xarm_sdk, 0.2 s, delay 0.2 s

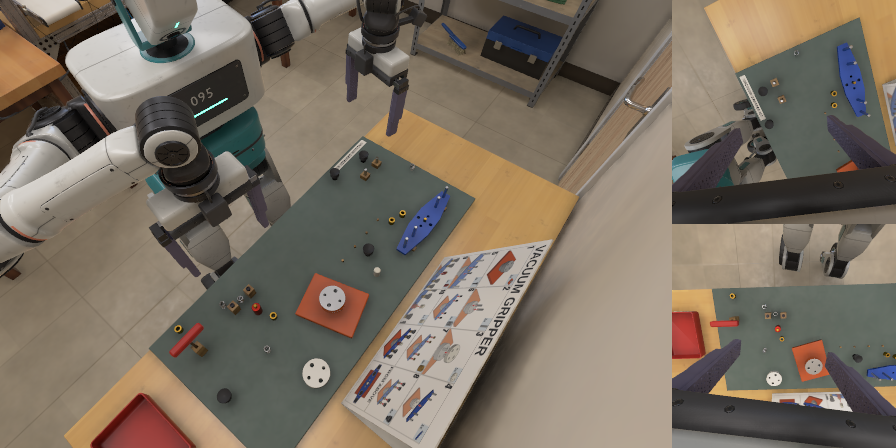R 420 -135 297, 0 0 -100, 0 100 0, 128. L 329 296 256, -1 -3 -100, 100 -8 0, 128. Base. Camera 774 -196 863, -39 33 -86, 67 74 -2
right.set_servo_cartesian([419.6, -134.9, 297.4, 179.9, 0.1, 179.9])
right.set_gripper_position(850)
left.set_servo_cartesian([328.9, 296.0, 256.4, -179.8, 1.5, 85.7])
left.set_gripper_position(850)
base.move(0.0, 0.0, 0.0)

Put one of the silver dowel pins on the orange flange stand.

right.set_servo_cartesian([419.4, -134.9, 297.6, 179.9, 0.1, 179.9])
left.set_servo_cartesian([329.6, 300.2, 258.0, -180.0, 0.2, 85.0])
